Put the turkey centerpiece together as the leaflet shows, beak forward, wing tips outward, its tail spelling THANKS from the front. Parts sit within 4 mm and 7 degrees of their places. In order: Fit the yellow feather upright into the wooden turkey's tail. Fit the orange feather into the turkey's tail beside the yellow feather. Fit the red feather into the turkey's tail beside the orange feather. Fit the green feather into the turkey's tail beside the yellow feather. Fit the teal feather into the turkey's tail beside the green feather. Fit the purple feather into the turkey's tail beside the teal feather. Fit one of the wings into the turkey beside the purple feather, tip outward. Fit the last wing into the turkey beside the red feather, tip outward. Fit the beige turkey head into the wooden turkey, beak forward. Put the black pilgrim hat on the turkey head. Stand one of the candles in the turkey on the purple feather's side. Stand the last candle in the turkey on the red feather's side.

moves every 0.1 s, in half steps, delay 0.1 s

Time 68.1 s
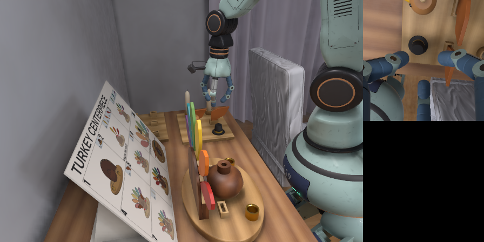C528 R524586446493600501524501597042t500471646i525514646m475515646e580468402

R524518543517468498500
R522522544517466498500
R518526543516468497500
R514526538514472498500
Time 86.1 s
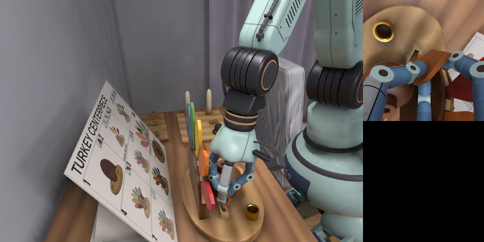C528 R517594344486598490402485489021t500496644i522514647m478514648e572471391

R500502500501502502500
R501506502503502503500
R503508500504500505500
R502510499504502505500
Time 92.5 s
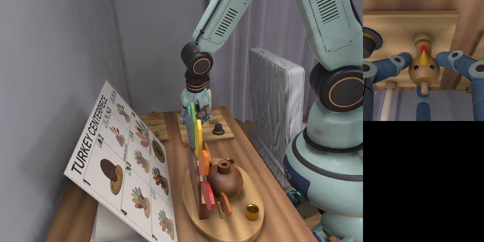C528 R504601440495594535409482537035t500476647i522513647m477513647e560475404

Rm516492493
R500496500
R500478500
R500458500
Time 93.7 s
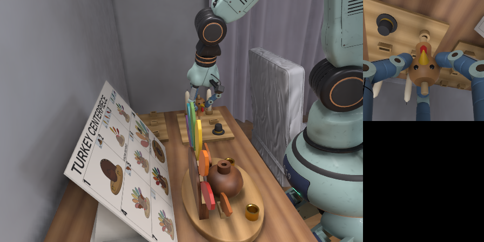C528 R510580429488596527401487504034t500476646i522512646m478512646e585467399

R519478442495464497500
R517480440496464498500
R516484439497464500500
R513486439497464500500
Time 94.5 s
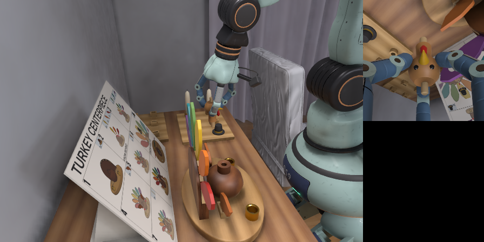C528 R517573402478597513413487452034t500476646i522512646m478512646e604466402

R511496436498464504500
R511500436498464504500
R509502434500464506500
R506504434500464506500
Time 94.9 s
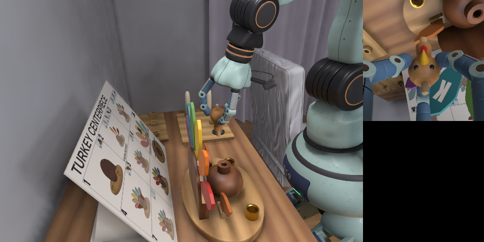C528 R519572387473596507430485430034t500476646i522512646m478512646e607467407

R505508435500464506500
R505510438502464506500
R500512442502468506500
R497512450501474504500
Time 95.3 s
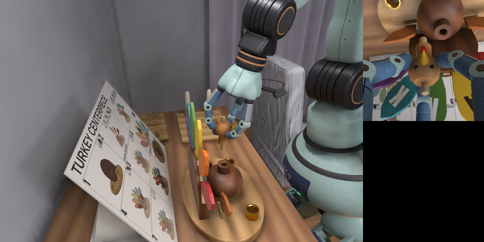C528 R520573373468595500452484414034t500476646i522512646m478512646e603467410

R495508470500486503500
hold
hold
hold
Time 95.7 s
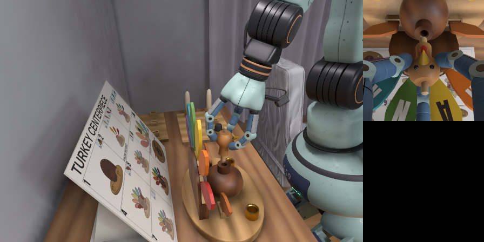C528 R519575366466594497463484408034t500476646i522512646m478512646e599467410

R500502500497500500500
R501508502496502495500i484493493
R500510503495504494500
R498510501
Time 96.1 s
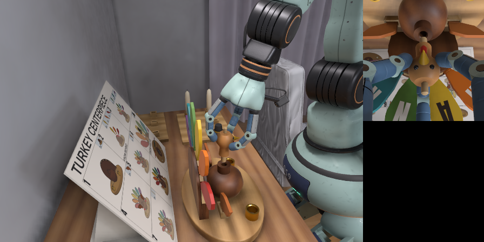C528 R520576366467594496462483409034t500476646i522512646m478512646e599467409

R500510500
R500512500
R501512502
R501510502
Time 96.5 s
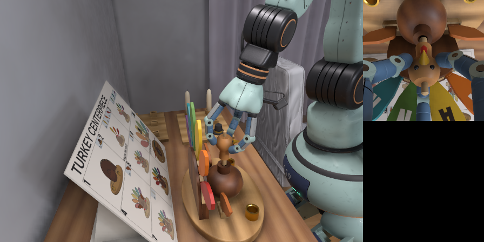C528 R520578366468595494461482410034t500476646i522513646m477512646e597467408

R500510500
R500512500
R500512500
R500510500
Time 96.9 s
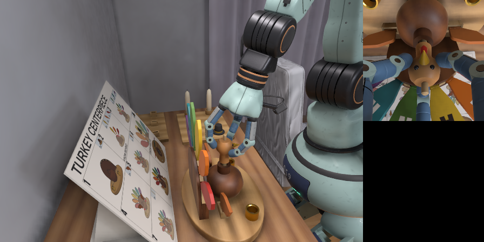C528 R520581366468595495461482410034t500476646i522513646m477512646e596467407

R500510500
R500508500i484492493m517493493
hold
hold
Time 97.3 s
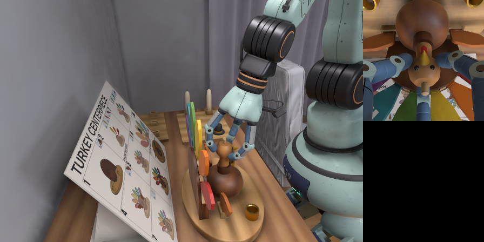C528 R520583366468595494461482410034t500477646i522513646m477513646e594467406

Rt500505498i492496497m509496497
R500500500t500499500i499500500m500499500
Rt500498500i502501500m498501500
Rt500496500i503502500m497502500
Rt500490500i509505500m492505500
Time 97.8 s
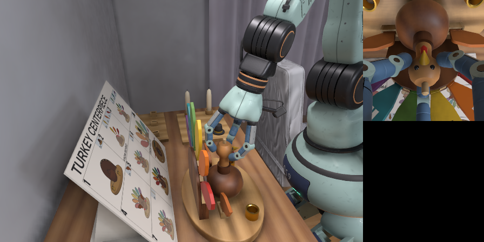C528 R520583366468595494461482410037t500475646i523514647m476513646e594467406

R501496502t500489500i509505500m491505500
R507478502i506503500m494503500
R513458502502498499500t500497501m498501500
R521452506502496496500
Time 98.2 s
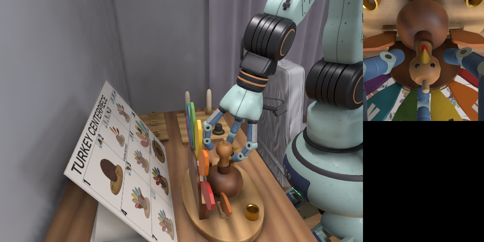C528 R520581366468595495461482410056t500464646i531518647m468518646e596467407

R525458513503494495500
R513482528503490495500
R499504545505488493500
R489518564508486491500
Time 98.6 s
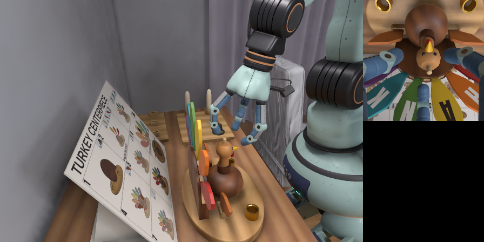C528 R524573370472596495465485408057t500464647i531518647m468518646e605467412

R487526580509482489500
R487530593508478488500
R488530600508476488500
R488528603508476488500
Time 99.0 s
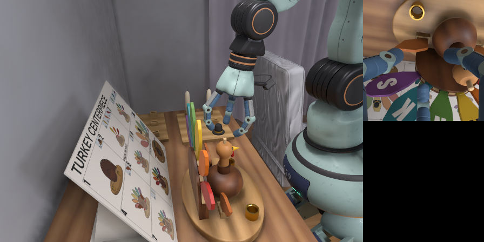C528 R522578386480598496477492403057t500464647i531518647m468518646e604466404

R491528603508476488500
R495528605508478488500
R496528603508478488500
R499528603507480489500
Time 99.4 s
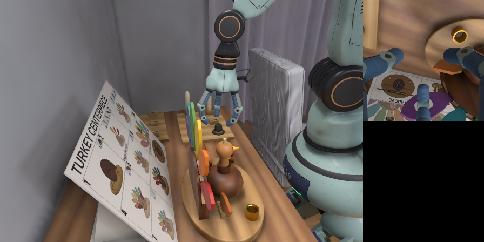C528 R520584409490599498494497400057t500464647i531518647m468518646e593467398

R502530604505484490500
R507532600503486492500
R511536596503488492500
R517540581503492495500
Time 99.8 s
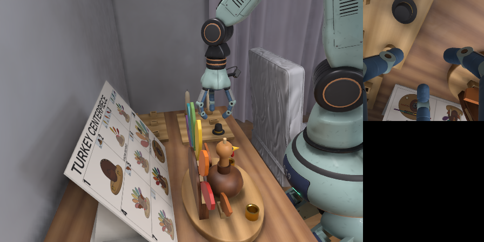C528 R521590431497600499507499400057t500464647i531518647m468518646e579469401

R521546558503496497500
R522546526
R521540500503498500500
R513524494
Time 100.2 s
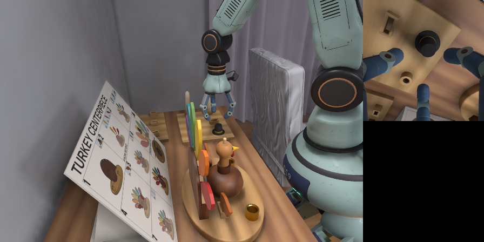C528 R525600444500600499511499401057t500464647i531518647m468518646e569471408

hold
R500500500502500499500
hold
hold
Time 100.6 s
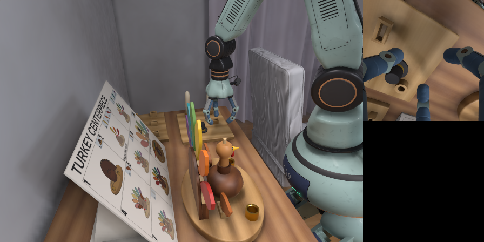C528 R527603443500600500512500401057t500464647i531518647m468518646e568472409

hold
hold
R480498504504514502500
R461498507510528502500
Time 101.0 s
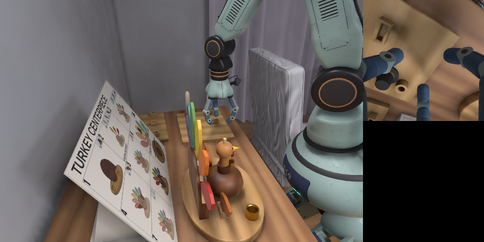C528 R527603443500600500512500401057t500464647i531518647m468518646e568472409

R451498508513534502500
R452496509514534504500
R454496511514534507500
R455498512514536507500
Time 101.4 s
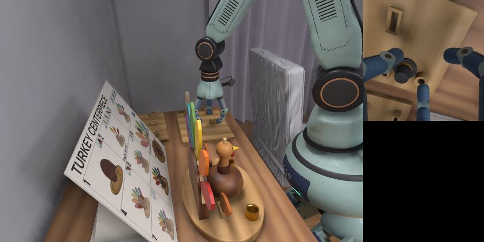C528 R517602445499600509488509401057t500464647i531518647m468518646e565473409

R456502517514534507500
R460508518512530508500
R476506512508520506500
hold
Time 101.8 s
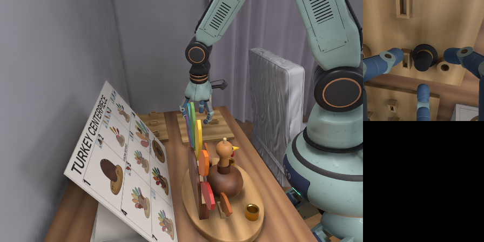C528 R508603449498598520464518408057t500464647i531518647m468518646e560476409

hold
hold
R495512504490510501500t500507500i495497500m505498500
R492526507482518500500t500513500i490494500m510495500
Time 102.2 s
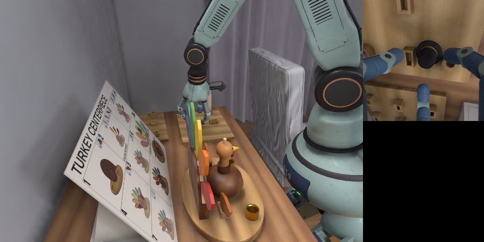C528 R507603449497598521460518410057t500464647i531518647m468518646e559476410

R494530505480518498500t500513500i490494500m510494500
R497526503484514500500t500513500i489494500m510494500
R501518502490508501500t500511500i489494500m510494500
R503512500t500506500i491495500m510494500
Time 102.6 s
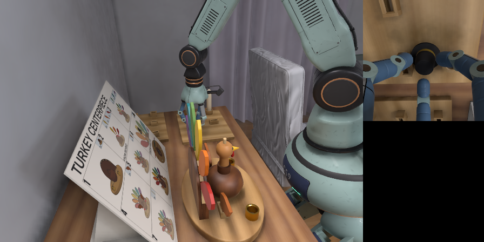C528 R506609450499600508450507414032t500478647i522512647m478513647e553479415

R500506500t500505500i495497500m504498500
Rt500505498i496498498m504498498
Rt500510495i489494494m510495494
R500500500t500514492i484491490m516491490
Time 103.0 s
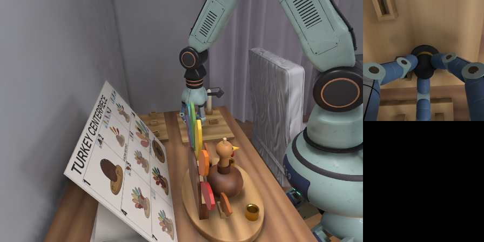C528 R506610450499600506449505414022t500483648i517510648m482510647e552480416

R500484500t500514493i483490490m517490490
R502464499
R503444492501502502500
R506430482500506500500
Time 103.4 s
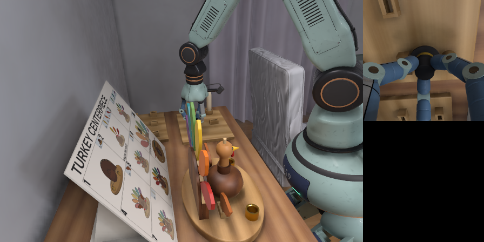C528 R506605449499600507448505414020t500485646i516510647m483510646e555479414

R508424464499514498500
R508422445500522500500
R509430431500528500500
R510440423499532498500
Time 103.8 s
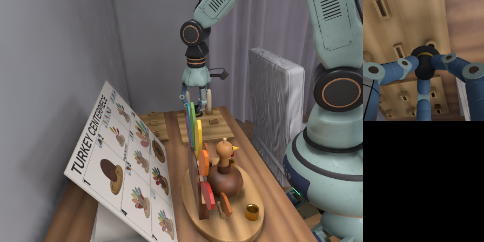C528 R508588440499600507438505422020t500485646i516510647m483510646e567472406

R511448417499534498500
R509454413497534500500
R511458409497534500500
R513462407499534498500
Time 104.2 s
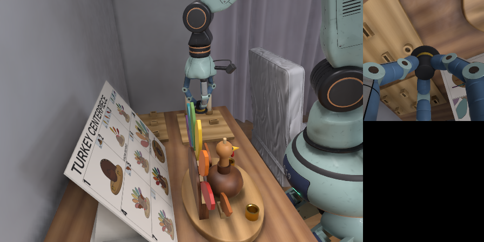C528 R511577422501600507420505440020t500485646i516510647m483510646e580468400

R513468405499534498500
R512470403497534500500
R513474405497534500500
R514476403497534500500
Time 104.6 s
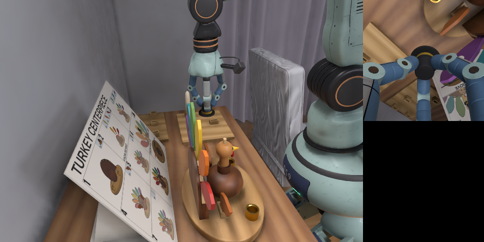C528 R514569401503600507408505462020t500485646i516510647m483510646e588467399

R515480400499534498500
R515482400499534498500
R513488407499532498500
R514494415497528500500
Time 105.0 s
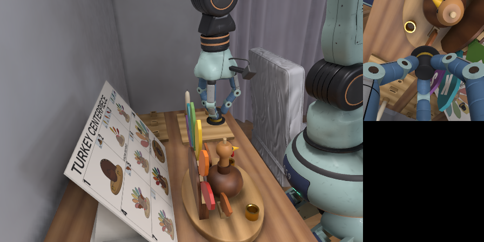C528 R517565380504600506401505487020t500485646i516510647m483510646e590467401

R511502430497522500500
R506508445499516498500
R501506470499510498500
hold
